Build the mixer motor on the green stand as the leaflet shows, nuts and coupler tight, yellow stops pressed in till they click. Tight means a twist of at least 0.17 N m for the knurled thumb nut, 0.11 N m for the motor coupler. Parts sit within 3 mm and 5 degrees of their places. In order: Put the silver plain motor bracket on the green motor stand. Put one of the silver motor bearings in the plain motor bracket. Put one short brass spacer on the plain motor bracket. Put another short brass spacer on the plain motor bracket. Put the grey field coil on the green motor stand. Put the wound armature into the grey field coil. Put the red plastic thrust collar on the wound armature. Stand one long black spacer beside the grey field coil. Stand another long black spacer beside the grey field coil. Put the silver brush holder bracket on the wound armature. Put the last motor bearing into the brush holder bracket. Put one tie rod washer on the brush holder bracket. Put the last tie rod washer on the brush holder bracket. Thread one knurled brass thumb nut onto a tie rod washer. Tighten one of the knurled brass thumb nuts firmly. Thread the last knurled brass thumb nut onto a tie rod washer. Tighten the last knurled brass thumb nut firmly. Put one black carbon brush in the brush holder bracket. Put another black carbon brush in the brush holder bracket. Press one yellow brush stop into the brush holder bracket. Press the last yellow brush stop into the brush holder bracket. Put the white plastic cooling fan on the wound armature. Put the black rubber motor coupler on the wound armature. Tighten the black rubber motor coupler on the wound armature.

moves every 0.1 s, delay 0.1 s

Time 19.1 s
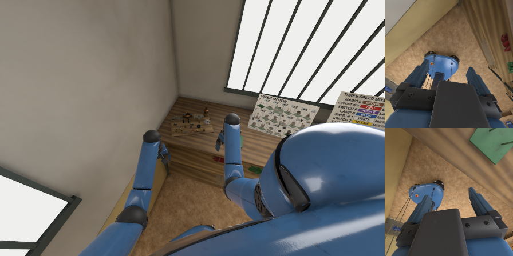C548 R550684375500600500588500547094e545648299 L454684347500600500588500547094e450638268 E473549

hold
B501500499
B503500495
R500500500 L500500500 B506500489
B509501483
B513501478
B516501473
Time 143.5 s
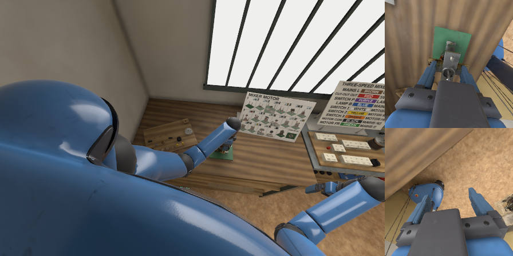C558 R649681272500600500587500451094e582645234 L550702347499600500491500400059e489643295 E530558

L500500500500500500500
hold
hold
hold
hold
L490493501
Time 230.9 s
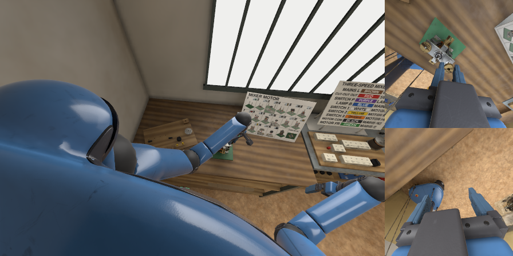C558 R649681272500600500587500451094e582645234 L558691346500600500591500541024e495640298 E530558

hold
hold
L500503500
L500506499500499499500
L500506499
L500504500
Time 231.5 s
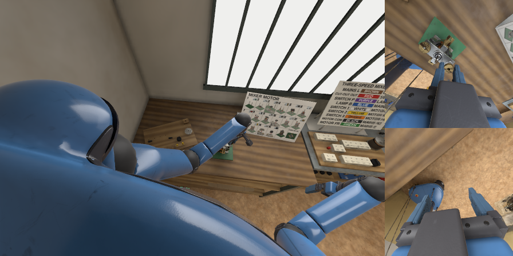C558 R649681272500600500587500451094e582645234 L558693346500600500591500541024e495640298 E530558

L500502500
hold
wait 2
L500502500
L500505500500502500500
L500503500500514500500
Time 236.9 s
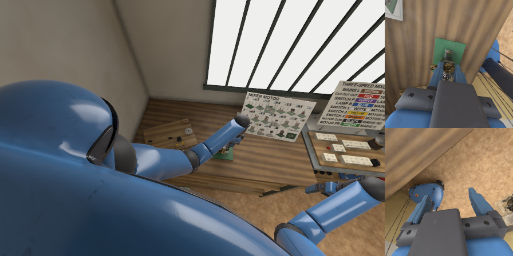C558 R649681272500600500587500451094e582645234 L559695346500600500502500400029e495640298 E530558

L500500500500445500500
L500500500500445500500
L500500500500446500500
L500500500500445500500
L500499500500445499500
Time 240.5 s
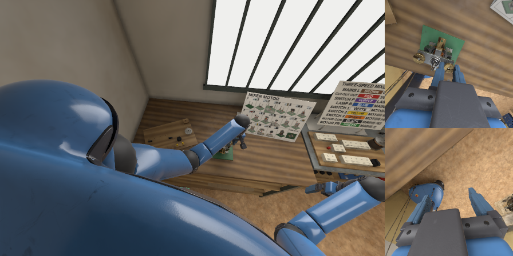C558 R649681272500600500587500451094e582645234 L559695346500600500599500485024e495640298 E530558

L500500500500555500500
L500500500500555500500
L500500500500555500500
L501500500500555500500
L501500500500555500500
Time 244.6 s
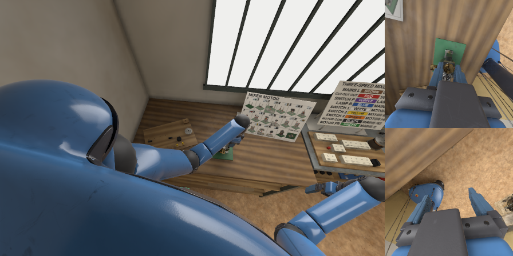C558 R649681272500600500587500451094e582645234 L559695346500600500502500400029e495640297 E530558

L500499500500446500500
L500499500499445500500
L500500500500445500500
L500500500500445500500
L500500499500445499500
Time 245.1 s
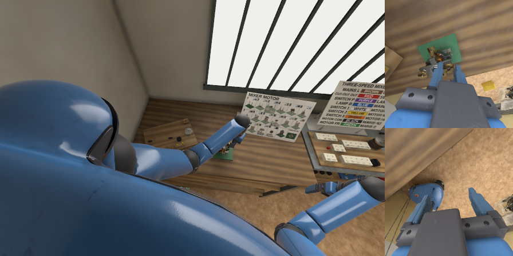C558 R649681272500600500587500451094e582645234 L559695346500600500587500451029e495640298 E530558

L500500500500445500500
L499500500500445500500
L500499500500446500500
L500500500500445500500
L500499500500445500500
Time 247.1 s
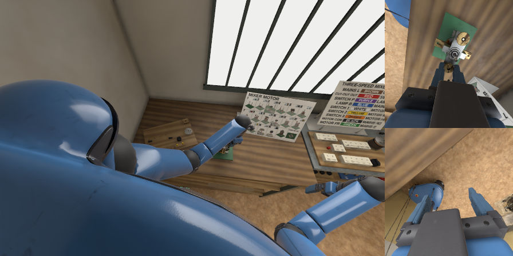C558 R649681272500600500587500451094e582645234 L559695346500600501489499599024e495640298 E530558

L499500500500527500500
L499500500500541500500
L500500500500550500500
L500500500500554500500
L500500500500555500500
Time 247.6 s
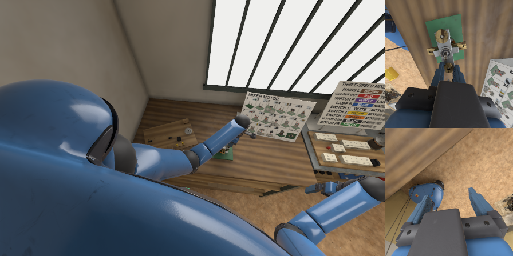C558 R649681272500600500587500451094e582645234 L559695346500600501554499584024e495640298 E530558

L500500500500555500500
L500500500500555500500
L500500501500555500500
L500500501500555500500
L500500501500555500500
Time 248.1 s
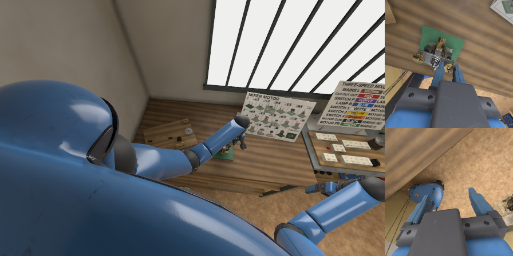C558 R649681272500600500587500451094e582645234 L559695346501600500600499495024e495640298 E530558

L500500501500555500500
L501500500500555500500
L501500500500555500500
L501500500500555500500
L501500500500555500500
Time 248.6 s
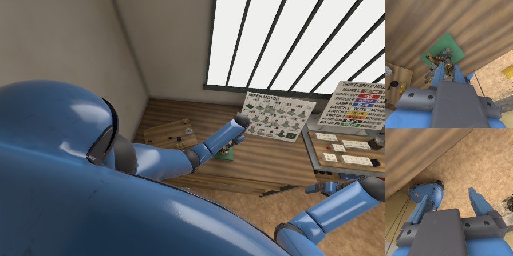C558 R649681272500600500587500451094e582645234 L559695346500600499546499411024e495640298 E530558

L501500500500555500500
L501500500500555500500
L501500500500555500500
L501500499500555500500
L501500499500555499500
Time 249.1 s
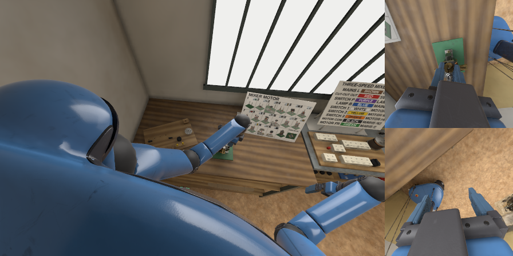C558 R649681272500600500587500451094e582645234 L559695346500600500446499416024e496640298 E530558

L501500499500554499500
L501500499500555500500
L501500499500555500500
L500500499500555500500
L500500499500554500500
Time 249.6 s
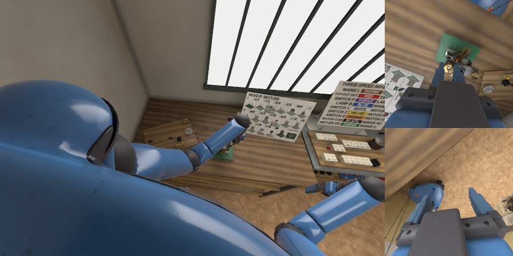C558 R649681272500600500587500451094e582645234 L559695347500600500401499514024e496640298 E530558

L500500499500546500500
L500500499500534500500
L500500499500519500500
hold
L500500499500501500500
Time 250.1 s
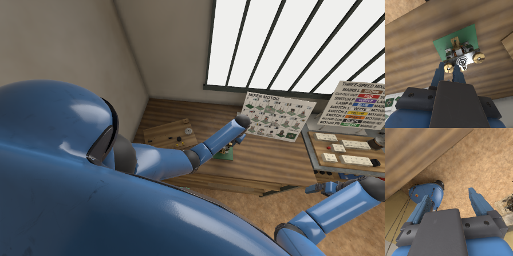C558 R649681272500600500587500451094e582645234 L559695346500600500422499562024e496640298 E530558

hold
L500500499500500500514
L500500499500500500505
hold
hold
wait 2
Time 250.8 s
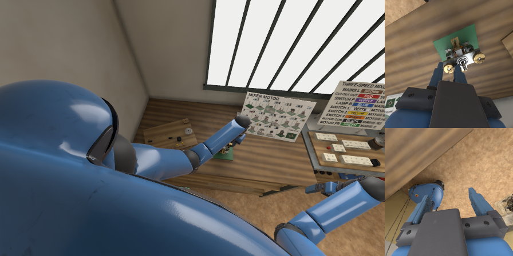C558 R649681272500600500587500451094e582645234 L559696346500600500422500562029e495640297 E530558

L499499500500497500500
L499499500500486500500
L500500500500473500500
L500500500500459500500
L500500500500449500500
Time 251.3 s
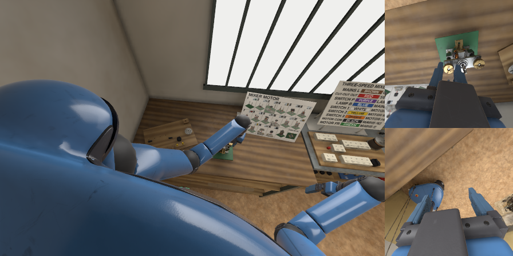C558 R649681272500600500587500451094e582645234 L559696346500600500407500537029e495640297 E530558

L500500500500446500500
L500499500500446500500
L500499500500445500500
L500500500500445500500
L500500500500446500500
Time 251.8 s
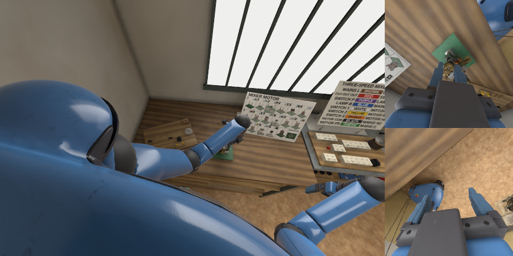C558 R649681272500600500587500451094e582645234 L559695346500600500420500439029e496640298 E530558

L500500500500445500500
L500499500500445500500
L499500500500445500500
L499500499500446500500
L500500499500446500500
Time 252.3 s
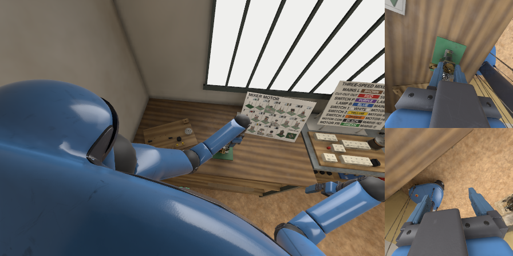C558 R649681272500600500587500451094e582645234 L559696346500600500512500401029e495640298 E530558

L500499500500445500500
L500499500500445500500
L500500500500445500500
L500500500500445500500
L500500500500445500500
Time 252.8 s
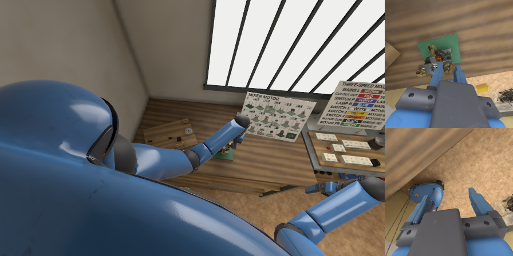C558 R649681272500600500587500451094e582645234 L559696346500600500592500460029e495640298 E530558

L500499500500445500500
L500500500500446500500
L500500500500445500500
L500500500500445500500
L500499500500445500500
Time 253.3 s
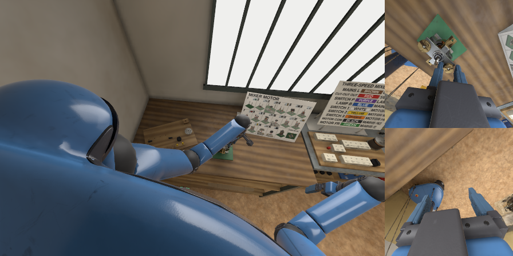C558 R649681272500600500587500451094e582645234 L559696346500600500580500560029e495640298 E530558

L500499500501445500500
L499500500501447500500
L499500499500455500500
L500500500500466499500
L500500500500481499500
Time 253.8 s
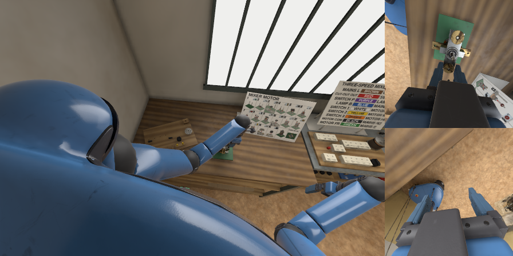C558 R649681272500600500587500451094e582645234 L559695346500600500500500600029e495640298 E530558

L500500500500493500500
L500499500
L500499500500500500471
hold
hold
hold
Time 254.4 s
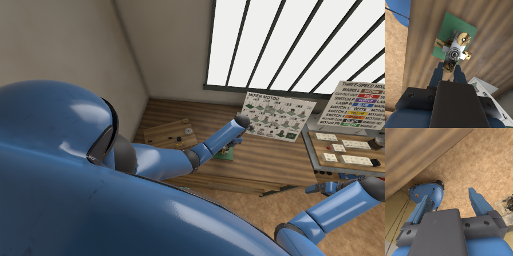C558 R649681272500600500587500451094e582645234 L559695346500600500488500599029e495640298 E530558

hold
hold
L500500500500503500500
L500500500500514500500
L500500500500527500500
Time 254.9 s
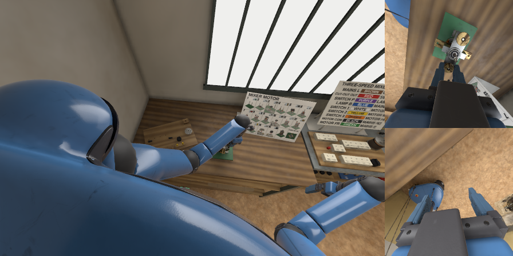C558 R649681272500600500587500451094e582645234 L559695346500600500492500600024e495640298 E530558

L500500500500541500500
L500500500500550500500
L500500500500554500500
L500500500500555500500
L500500500500555500500
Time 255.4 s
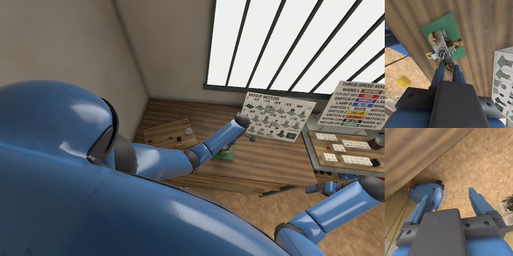C558 R649681272500600500587500451094e582645234 L559695346500600500571500571024e495640298 E530558

L500500500500555500500
L500500500500555500500
L500500500500555500500
L500500500500554500500
L501500500500554500500
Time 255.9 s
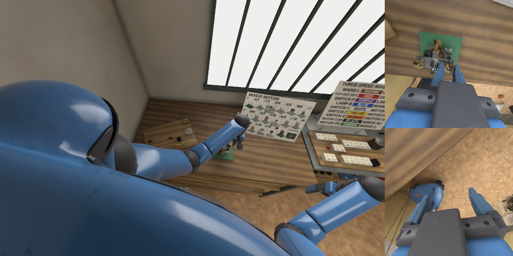C558 R649681272500600500587500451094e582645234 L559696346500600500597500474024e495640298 E530558

L501500500500555500500
L501500500500555500500
L501500500500555500500
L501500500500555499500
L501500500500555499500
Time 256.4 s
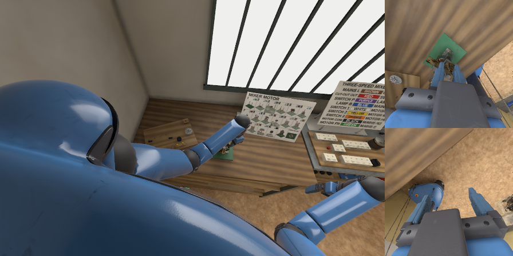C558 R649681272500600500587500451094e582645234 L559696346500600500527500404024e496640298 E530558

L501500500500555500500
L501500500500555500500
L501500499500555500500
L501500499500555500500
L501500499500555500500
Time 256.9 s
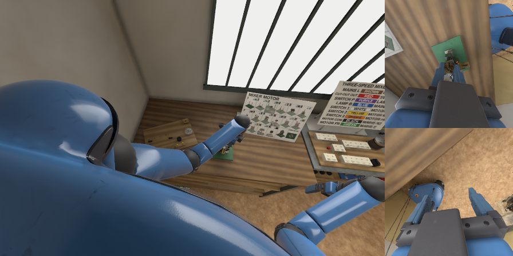C558 R649681272500600500587500451094e582645234 L559696346500600500430500428024e496640298 E530558

L501500499500555500500
L501500499500555500500
L500500499500555500500
L500500499500553500500
L500500499500546500500
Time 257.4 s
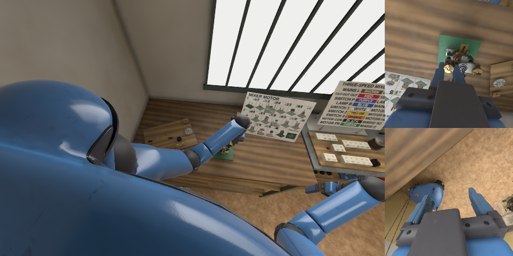C558 R649681272500600500587500451094e582645234 L559696346500600500403500524024e495640297 E530558

L500500499500535500500
L500500499500519500500
hold
L500500499500501500500
hold
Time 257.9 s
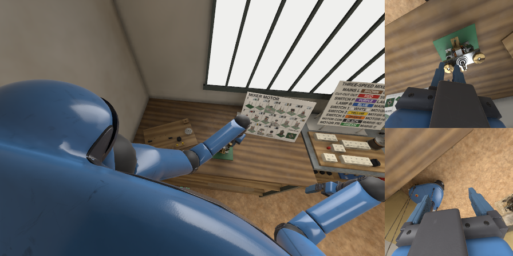C558 R649681272500600500587500451094e582645234 L559696346500600501422500562024e495640297 E530558

L500500499500500500515
L500500499500500500505
hold
hold
hold
hold
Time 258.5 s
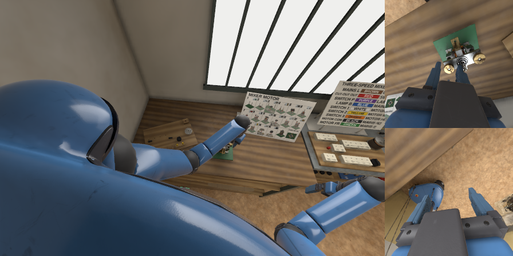C558 R649681272500600500587500451094e582645234 L559696346500600500422500562033e495640297 E530558

L500499500500497500500
L500499500500486500500
L500500500500473500500
L499500500500460500500
L499500500500450500500
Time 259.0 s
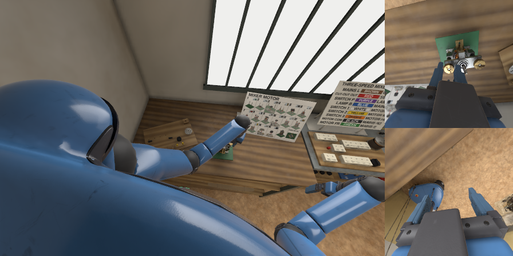C558 R649681272500600500587500451094e582645234 L559696346500600500407500537029e495640297 E530558

L500500500500446500500
L500499500500445500500
L500499500500445500500
L500500500500445500500
L500500500500445500500
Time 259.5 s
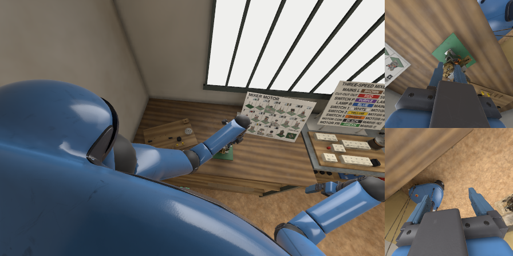C558 R649681272500600500587500451094e582645234 L559696346500600500420500440029e495640297 E530558

L500500500500445500500
L500500500500446500500
L500500500500446499500
L500499500500445499500
L499499499499445500500
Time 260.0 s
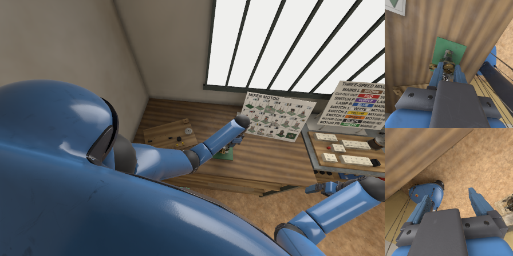C558 R649681272500600500587500451094e582645234 L559696346500600500522500403029e495640297 E530558

L500500499499445500500
L500500500500445500500
L500500500500446500500
L500500500500445500500
L500500500500445500500
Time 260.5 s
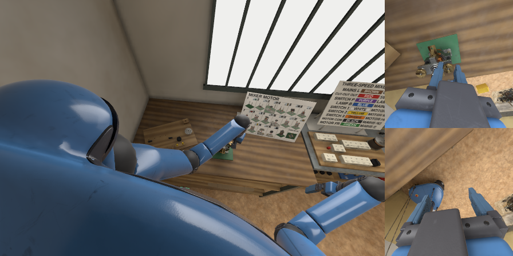C558 R649681272500600500587500451094e582645234 L559696346500600500592500460029e495640298 E530558

L500499500500445500500
L500499500500445500500
L500500500500446500500
L499500500500445500500
L499500500500445500500
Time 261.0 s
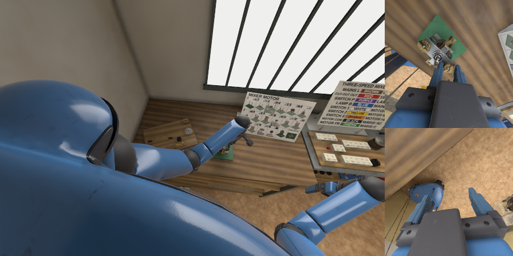C558 R649681272500600500587500451094e582645234 L559696346500600500581500559029e495640298 E530558

L500500499500445500500
L500499499500447500500
L500499500500455500500
L500500500500466500500
L500500500500480500500
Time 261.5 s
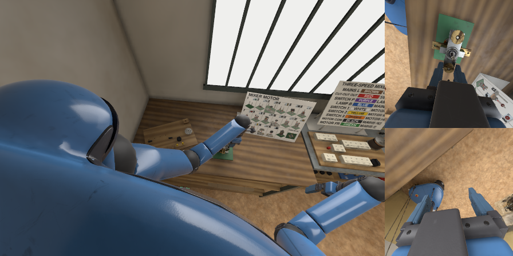C558 R649681272500600500587500451094e582645234 L559696346500600500500500600029e495640298 E530558

hold
hold
L500500500501501500471
hold
L499500500500500500500
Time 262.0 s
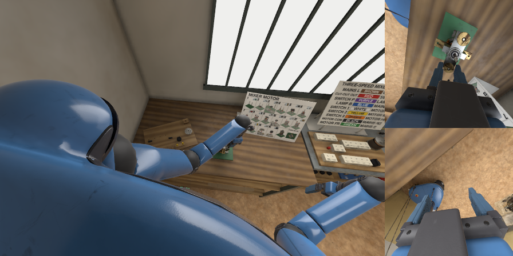C558 R649681272500600500587500451094e582645234 L559696346500600501489499599029e495640297 E530558

hold
hold
hold
L499499500500501500500
L499499500500508500500
L499499500500518500500
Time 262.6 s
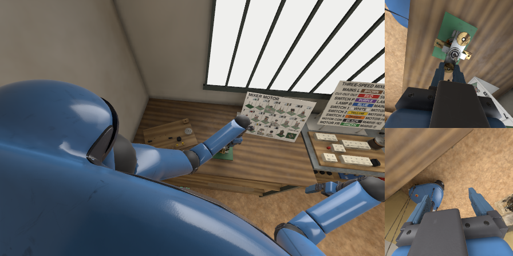C558 R649681272500600500587500451094e582645234 L559696346500600501491499600024e495640297 E530558

L499499500500533500500
L499499500500547500500
L499499500500554500500
L500499500500555500500
L500499500500555500500
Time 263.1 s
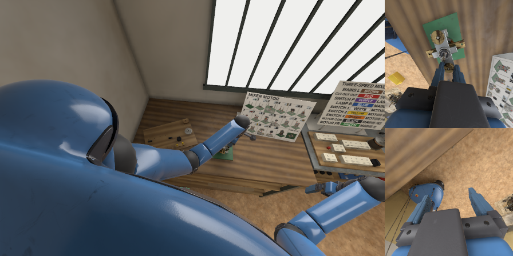C558 R649681272500600500587500451094e582645234 L559696346500600501563499578024e495640297 E530558

L500499500500555500500
L500499501500555500500
L500499501500555500500
L500499501500555500500
L500499501501555500500
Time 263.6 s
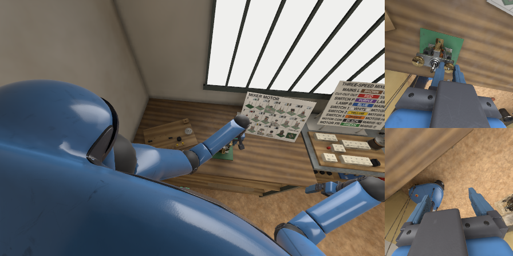C558 R649681272500600500587500451094e582645234 L559696346501600500599499485024e495640298 E530558

L501499501501555500500
L501499500500555500500
L501499500500555500500
L501499500501555500500
L501499500501555500500
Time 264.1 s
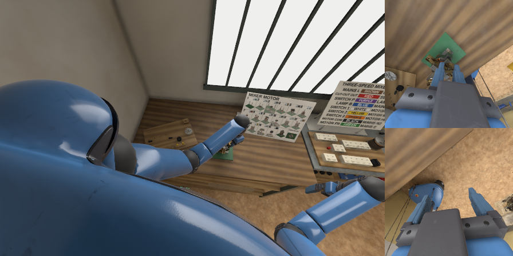C558 R649681272500600500587500451094e582645234 L559696346500600499527499404024e495640297 E530558

L501500500500555500500
L501499500500555500500
L501499499500555500500
L501499499500555500500
L501499499500553499500
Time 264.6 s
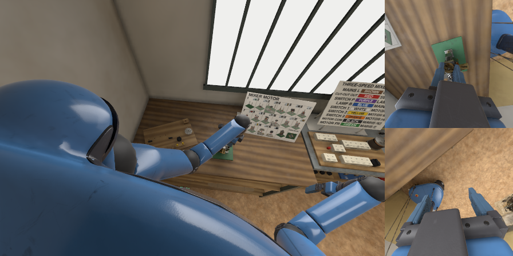C558 R649681271500600500587500451094e582645234 L558696346499600500438499421024e496640298 E530558

L501499499500544499500
L501499499500534500500
L501499499500530500500
L501500499500529500500
L501500499500529500500
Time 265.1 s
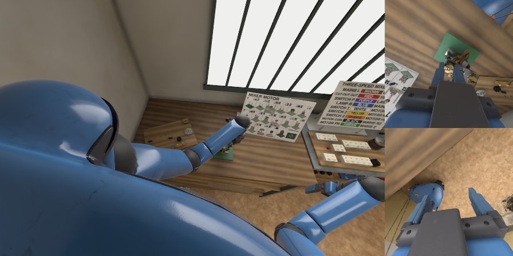C558 R649681272500600500587500451094e582645234 L559696347499600500402500482024e496640298 E530558

L500499499500530500500
L500499499500530500500
L500500500500527500500
L500500500500516500500
L501500500500505499500
